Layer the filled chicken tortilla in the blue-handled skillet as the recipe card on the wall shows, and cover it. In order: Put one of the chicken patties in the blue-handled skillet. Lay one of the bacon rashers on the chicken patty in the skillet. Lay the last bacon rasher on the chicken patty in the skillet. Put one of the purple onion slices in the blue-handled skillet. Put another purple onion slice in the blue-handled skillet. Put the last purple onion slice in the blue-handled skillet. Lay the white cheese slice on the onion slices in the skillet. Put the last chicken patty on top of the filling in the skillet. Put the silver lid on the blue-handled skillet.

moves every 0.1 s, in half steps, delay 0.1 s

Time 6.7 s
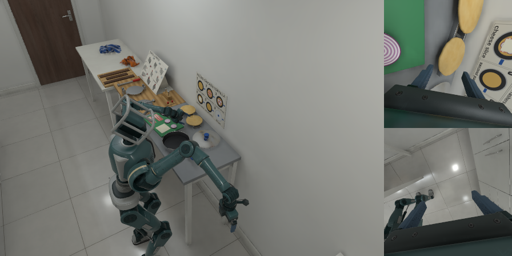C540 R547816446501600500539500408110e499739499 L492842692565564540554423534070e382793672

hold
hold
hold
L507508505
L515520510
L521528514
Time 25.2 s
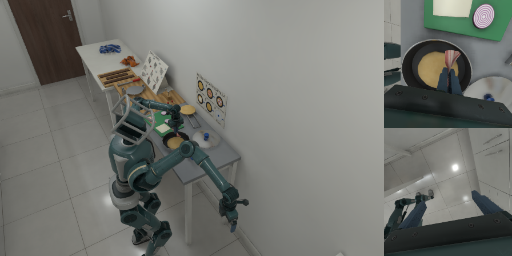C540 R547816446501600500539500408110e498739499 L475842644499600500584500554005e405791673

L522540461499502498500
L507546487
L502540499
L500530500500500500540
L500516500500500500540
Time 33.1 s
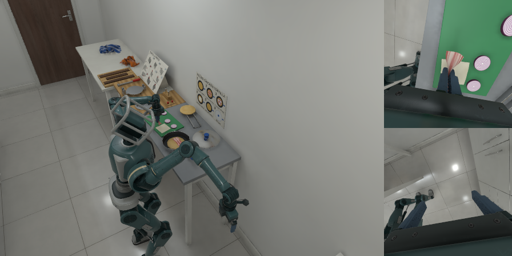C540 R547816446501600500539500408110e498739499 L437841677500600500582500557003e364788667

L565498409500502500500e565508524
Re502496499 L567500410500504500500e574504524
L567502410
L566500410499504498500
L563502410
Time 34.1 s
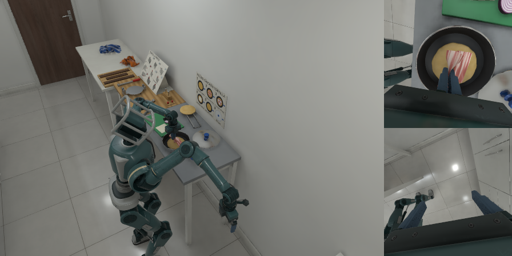C540 R547816446501600500539500408110e498739499 L468846633500600500585500553003e404793673

L498532501499500498540
L498516501500500500540
L500504500500500500540
L500500500500500500533
L500500500
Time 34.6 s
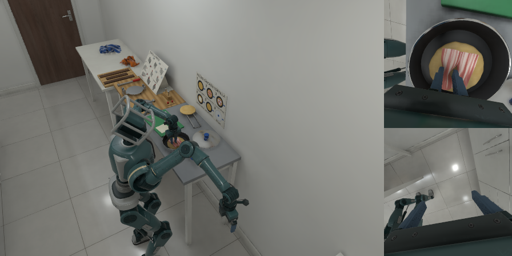C540 R547816446501600500539500408110e498739499 L468853633500600500585500553026e404795673

hold
hold
hold
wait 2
L500480500
L501460502
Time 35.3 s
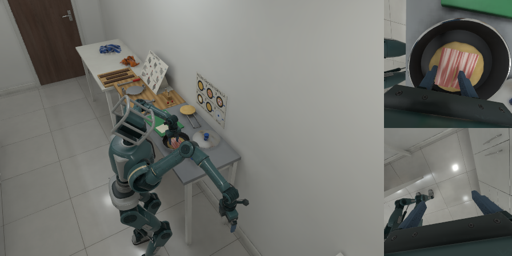C540 R547816446501600500539500408110e498739499 L468852633500600500585500553050e404794673

L500444516500494500500
L499440537500488500504
L497462570500478500500
L495488596500468500500
L495502609500462500500
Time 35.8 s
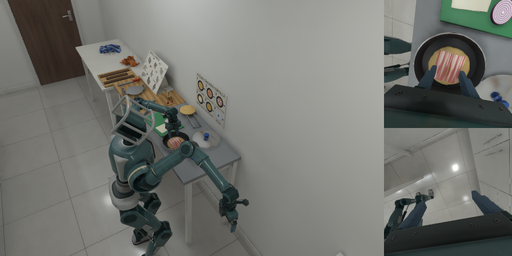C540 R547816446501600500539500408110e498739499 L467840644500600500578500563054e397791674

L496506611500462500506
L497508604501462502500e475496500
L495512596501464502506e484494500
L495518589502464499500
L496522582502464499500
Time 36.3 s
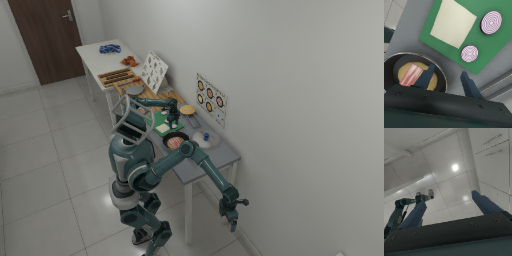C540 R547816446501600500539500408110e499739499 L466842672500600499551501586066e391791673

L498518564503470501500
L499512544503480501500
L498506522500490500500
L499502507
hold
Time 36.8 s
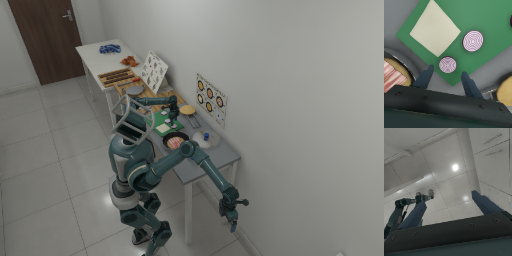C540 R547816446501600500539500408110e499739499 L466846685500600499532501595066e392791673

hold
L499512498
L498526496
L496532497
L496532497
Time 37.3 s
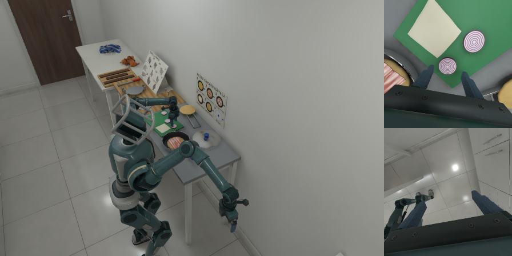C540 R547816446501600500539500408110e499739499 L466849685500600499532501595066e391792673

L497528499
L500524500
L500514500
hold
hold
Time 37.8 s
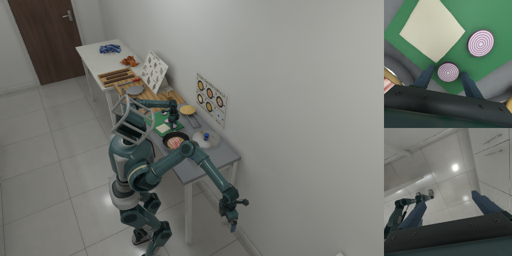C540 R547816446501600500539500408110e499739499 L465855684500600499532501595066e391794673

L500500500502500499479
hold
hold
hold
hold
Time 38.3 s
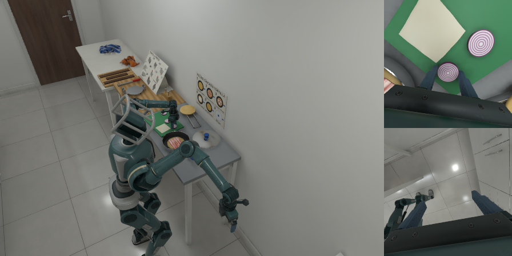C540 R547816446501600500539500408110e499739499 L465855684500600500532500595049e391794673

hold
L500498500
L500488500
L500474500
L500462500
L500454500
L500460500
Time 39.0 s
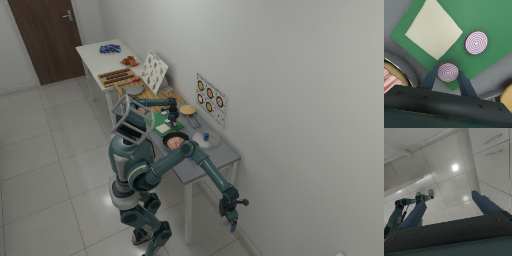C540 R547816446501600500539500408110e499739499 L465849684500600500532500595049e391793673

L502472499
L502486499
hold
hold
hold
L500498484
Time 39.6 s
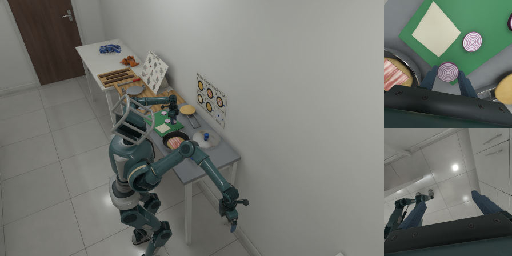C540 R547816446501600500539500408110e499739499 L466844684500600500532500595049e391791673

L501494463
L500488441
L500484420
L502486406
L503492399e513492502
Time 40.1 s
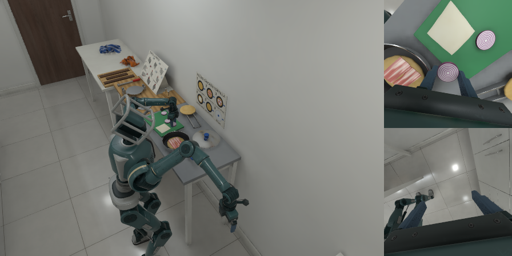C540 R547816446501600500539500408110e499739499 L465841670500600501532499595049e391791673

L503498396
L503502399
L502516410
L500532428
L500546457
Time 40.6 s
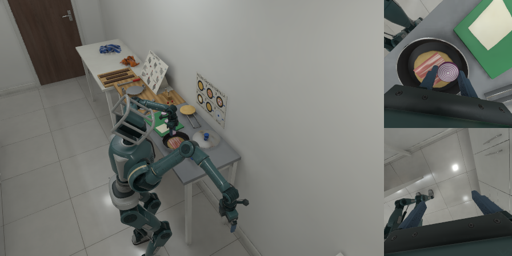C540 R547816446501600500539500408110e499739499 L466842645500600501532499595049e396791673

L501548486
L500540500
L498528501500500500515
L500514500500500500508
hold
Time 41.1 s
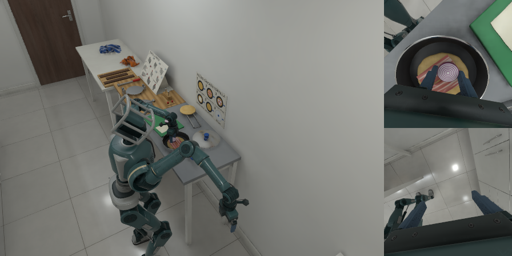C540 R547816446501600500539500408110e499739499 L466853640500600500532500595056e398795673

hold
hold
hold
L500482500
L499460503
L498442513500504500500
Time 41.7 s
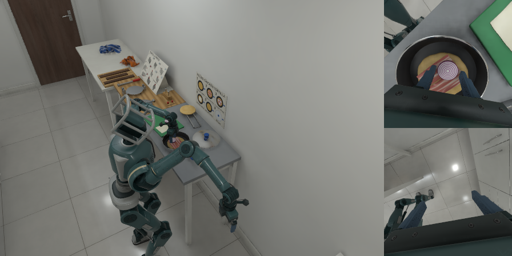C540 R547816446501600500539500408110e499739499 L466849640500600500532500595057e398794673

L493438529500510500500
L485458558500520500500
L479484584498530501500
L477500596498536501500
L474504600500538500505
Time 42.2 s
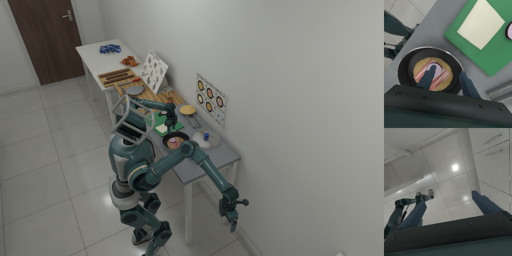C540 R547816446501600500539500408110e499739499 L462840657500600499552501585057e388791673

L475504602500538500500
L475506602500538500504
L474512600500538500500
L473516603502540499500
L475516597502538499500
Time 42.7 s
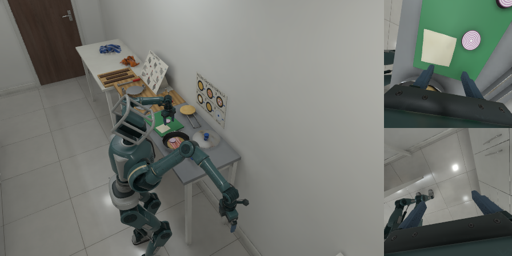C540 R547816446501600500539500408110e499739499 L455843685500600499579500562066e381791672

L477516589500534500500
L484514568501526502500
L490510544503518501500
L495504521
hold
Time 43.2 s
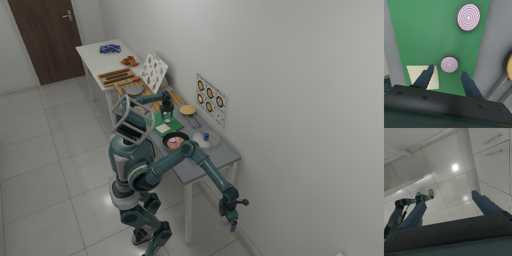C540 R547816446501600500539500408110e499739499 L451846701500600500590500544066e382791672

L501500502500500500500
hold
hold
L502512499
L502524499e501498502
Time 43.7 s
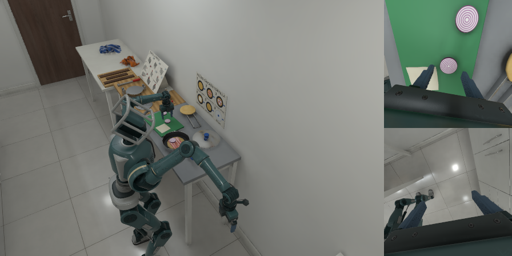C540 R547816446501600500539500408110e499739499 L451846701500600500590500544066e382791672

L502530499e503498501
L503528501
L502528499
L500522500
L500512500
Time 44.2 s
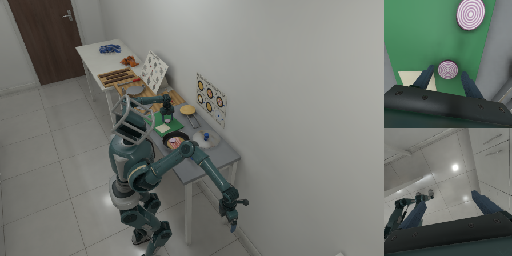C540 R547816446501600500539500408110e499739499 L452854701500600500590500544066e383792672

L500504500
hold
L500500500500500500479
hold
hold
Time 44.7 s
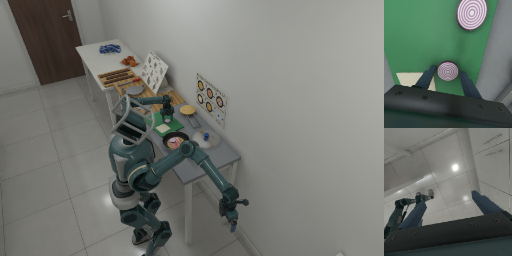C540 R547816446501600500539500408110e499739499 L452855702500600500590500544051e383792673

hold
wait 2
L500498500
L500488500
L500476500
L500464500
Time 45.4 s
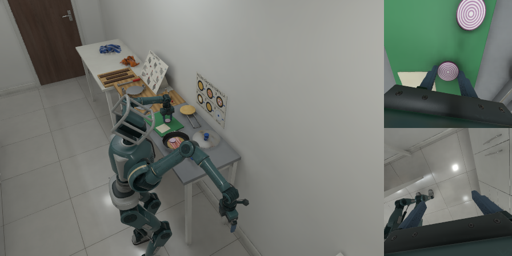C540 R547816446501600500539500408110e499739499 L452853702500600500590500544049e383792673

L500458500
L500462500
L500472500
L500486500
hold
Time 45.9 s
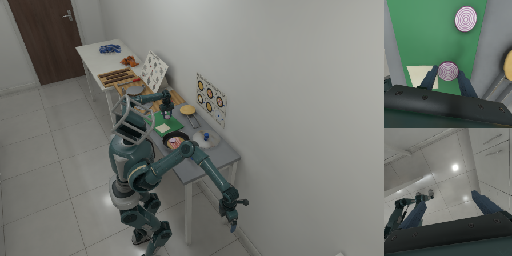C540 R547816446501600500539500408110e499739499 L452844701500600500590500544049e382790672

hold
L508498485500498500500
L516496466500496500500
L526492443500494500500
L535490425500490500500
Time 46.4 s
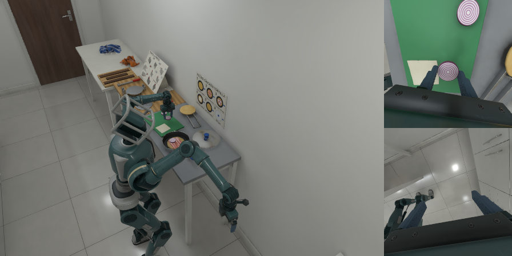C540 R547816446501600500539500408110e499739499 L454843697500600500589500546049e382790673

L540490413500488500500
L544490408500488500500
L543492407500490500500e534496504
L545496406497490499500e539496504
L545498406497488499500
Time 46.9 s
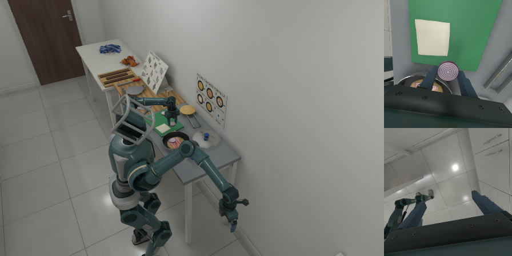C540 R547815446501600500539500408110e499738499 L465840672500600501584500555049e389790673

L545500406500488500500
L543500407500490500500
L541504408500490500500
L541514415500490500500
L534526427499492498500
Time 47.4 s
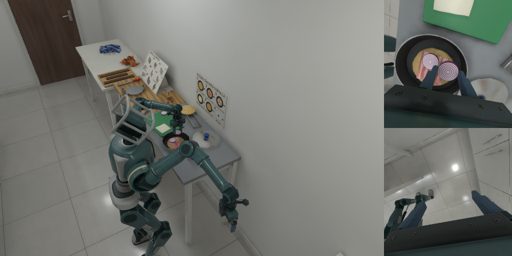C540 R547816446501600500539500408110e499739499 L477842644499600500577500564049e408792672

L519540458499494498500
L506548486e510510497
L499542498
L501528502500502500514
L498514501500502500508
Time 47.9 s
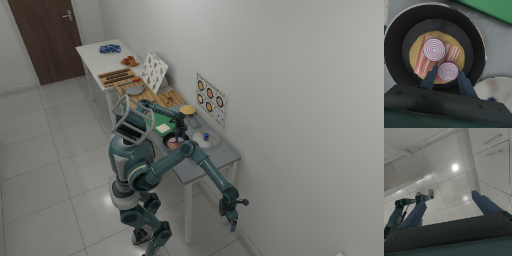C540 R547816446501600500539500408110e499739499 L480852639500600500575500566053e412795671

L500506500500500500500
hold
L500500500
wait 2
L500482500
L499462503
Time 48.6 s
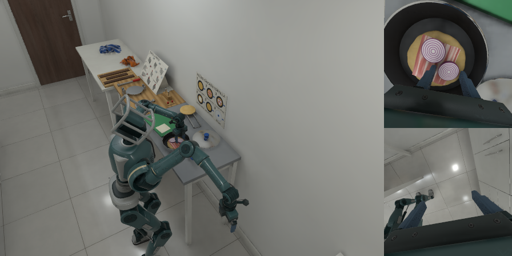C540 R547816446501600500539500408110e499739499 L480853639500600500575500566057e412795671

L494444514
L486438533
L474458562
L464484585
L458500595
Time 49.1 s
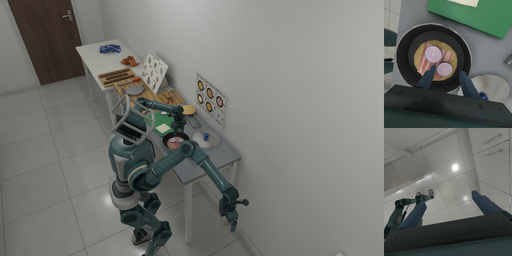C540 R547816446501600500539500408110e499739499 L477840646500600500575500566057e406791673

L456502596
L459502597
L459502597500500500504
L458504595
L458504595
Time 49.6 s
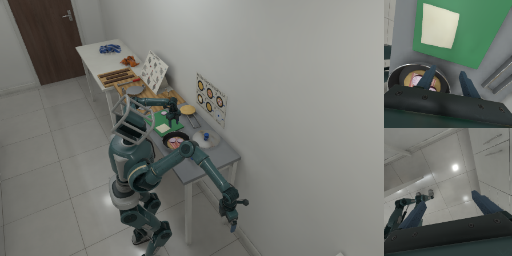C540 R547816446501600500539500408110e499739499 L466840673500600500575500566058e390791673

L458504595
L458506595501500502505
L460508594
L458510595
L458512595
